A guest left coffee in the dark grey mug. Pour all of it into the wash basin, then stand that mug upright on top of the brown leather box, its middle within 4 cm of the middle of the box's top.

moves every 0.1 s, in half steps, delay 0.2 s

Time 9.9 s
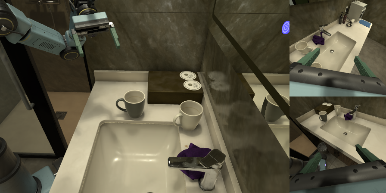C538 R394585290564561546566485427110e293587259 L465570397537555425409503458110e409599467

hold
L502502502498498498500
L505506503495496497500
L509514504493494495500
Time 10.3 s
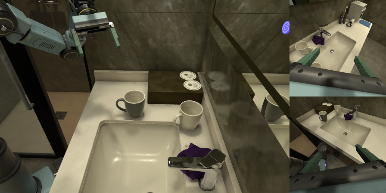C538 R394585290564561546566485427110e293587259 L465570397537555425409503458110e409599467

L515524505488490492500
L523534509483486489500
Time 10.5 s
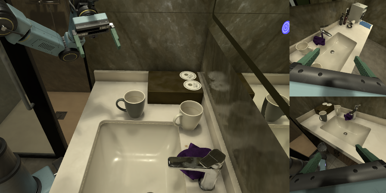C538 R394585290564561546566485427110e293587259 L466571398539553424410503456110e408601466

L525540513481482490500
L530548516482480494500
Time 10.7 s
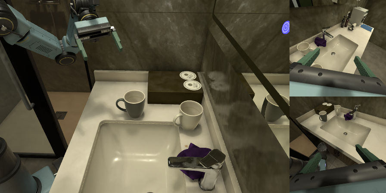C538 R394585290564561546566485427110e293587259 L468574398544547424412504452110e404605464

L533556519485476497500
L535562521491474504500
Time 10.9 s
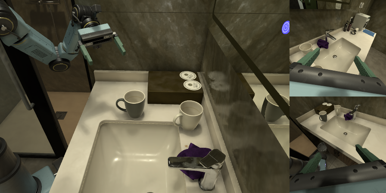C538 R394585290564561546566485427110e293587259 L471579400551540424416503446110e397611460

L533562521498476511500
L529558520503478516500
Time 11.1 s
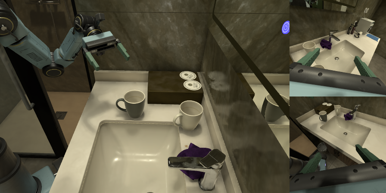C538 R394585290564561546566485427110e293587259 L475585402558536427421500438110e390615455

L525554519509480521500
L520550518513482524500
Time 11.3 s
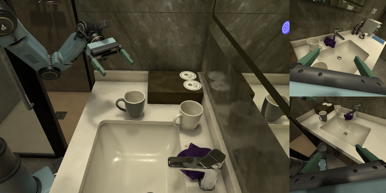C538 R394585290564561546566485427110e293587259 L479592404562539432427496432110e387617452

L518546516517482523500
L516540515519484522500
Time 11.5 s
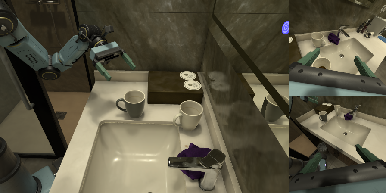C538 R394585290564561546566485427110e293587259 L481598406563547438433493426110e387617452

L513538513520486524500
L511536514522486524500
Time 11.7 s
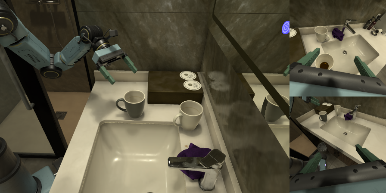C538 R394585290564561546566485427110e293587259 L483603408562556446438493422110e389616453

L511534514521486522500
L509532514519488520500
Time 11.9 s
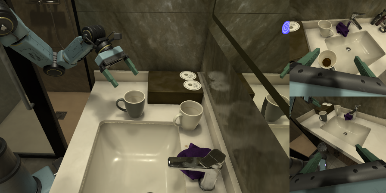C538 R394585290564561546566485427110e293587259 L485607409559566454443494418110e393615455

L509528512518490516500
L506520509515492513500
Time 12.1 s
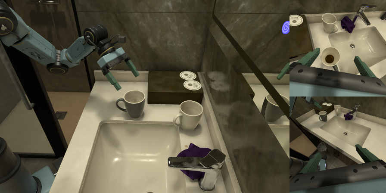C538 R394585290564561546566485427110e293587259 L486610411556574462448496415110e397613456

L503512505510494510500
L500506502
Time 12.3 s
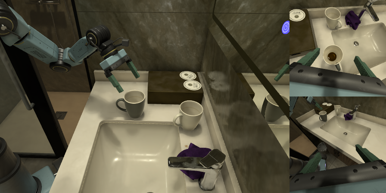C538 R394585290564561546566485427110e293587259 L487613412553579469451499413110e400611458

hold
L500502500
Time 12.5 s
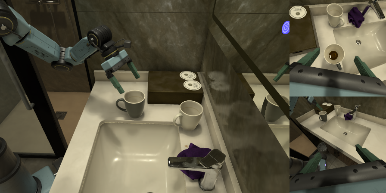C538 R394585290564561546566485427110e293587259 L487614412551582473453500412110e403610458

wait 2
L500504502
L499512504500502500500
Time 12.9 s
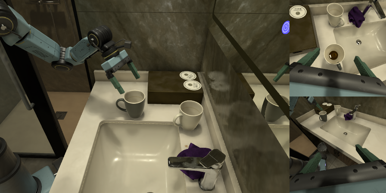C538 R394585290564561546566485427110e293587259 L487615412551582473453500412110e403610458

L499526504500504500500
L499540506500506500500
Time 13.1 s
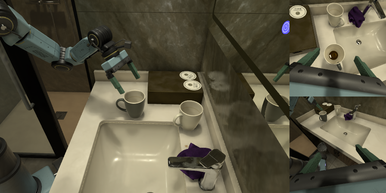C538 R394585290564561546566485427110e293587259 L487615413551582473453500412110e403610458

L503556505500506500500
L506568501
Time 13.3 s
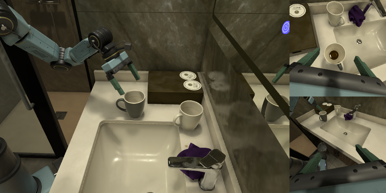C538 R394585290564561546566485427110e293587259 L487618413550582472451500413110e401610458

L510568498
L511564493e487516480
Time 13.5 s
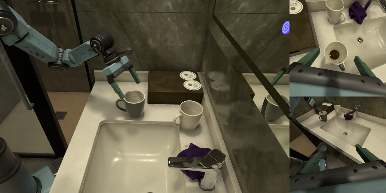C538 R394585290564561546566485427110e293587259 L487624414550582471449500414110e398611458

L512554491e496514480
L514540491e503510485
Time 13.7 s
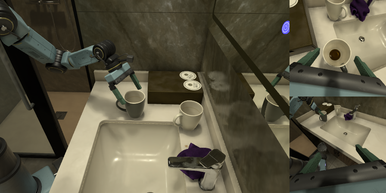C538 R394585290564561546566485427110e293587259 L488631413549582471449500414110e396613457

L513526493e506504488
L509516496500500500460e505502493
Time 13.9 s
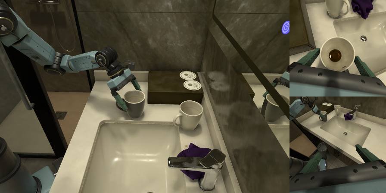C538 R394585290564561546566485427110e293587259 L490638412549582471449500414110e395615455

L503508497500500500460
L502502500500500500460
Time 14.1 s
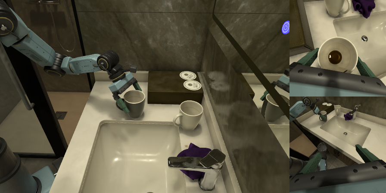C538 R394585290564561546566485427110e293587259 L491641412549582471449500414110e396615453

L500502500500500500460
L500502500500500500490
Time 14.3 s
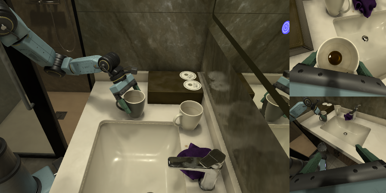C538 R394585290564561546566485427110e293587259 L492642411549582471449500414089e396615453

L500502500500500500490
L500502500500500500490
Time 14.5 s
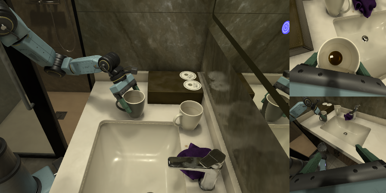C538 R394585290564561546566485427110e293587259 L492642411549582471449500414088e396615453

hold
hold
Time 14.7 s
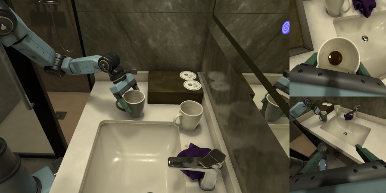C538 R394585290564561546566485427110e293587259 L492642411549582471449500414088e396615453

L502494500
L502484498
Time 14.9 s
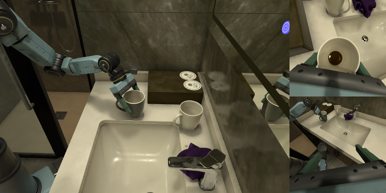C538 R394585290564561546566485427110e293587259 L492642411549582470449500414088e396615453

L499470488498500502500
L497462476495500505500
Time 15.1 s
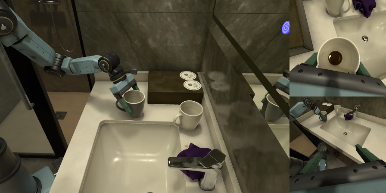C538 R394585290564561546566485427110e293587259 L492642411549582471449500414088e396615453

L495464452489498507500
L493474430484494512500
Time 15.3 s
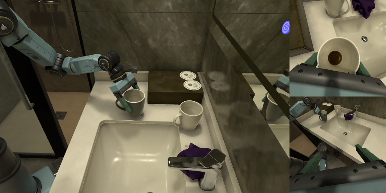C538 R394585290564561546566485427110e293587259 L492639410548582470449499414088e397615453

L490484410481492515500
L489490398477492517500e529522438
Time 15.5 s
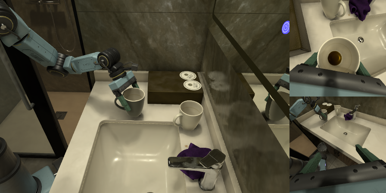C538 R394585290564561546566485427110e293587259 L491635406546582468450495414088e400615452

L488494392476494520500e526522431
L487496394476494520500e522518432
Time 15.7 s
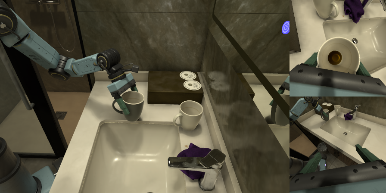C538 R394585290564561546566485427110e293587259 L490633396543583463453486413088e404617447

L487496396477492517500e516516433
L488494398477492517500e513514431
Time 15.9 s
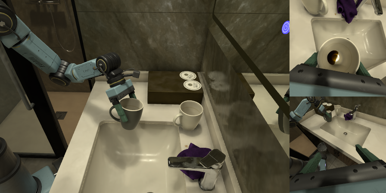C538 R394585290564561546566485427110e293587259 L489633384538582457457475413088e407619439

L486488399475494518500e511510430
L486484403477494517500e509508430
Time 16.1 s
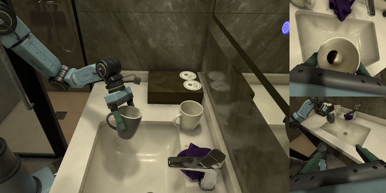C538 R394585290564561546566485427110e293587259 L487633373533581451461464415088e408621432

L486480411479494515500
L489480425483494514500
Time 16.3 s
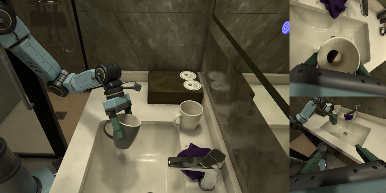C538 R394585290564561546566485427110e293587259 L486632362529578445466454418088e410622424

L492484446488496509500
L495490468493498506500
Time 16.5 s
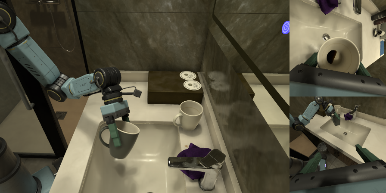C538 R394585290564561546566486427110e293587259 L484630352526575440471446421088e410623417

L497494486
L499496496498500500500
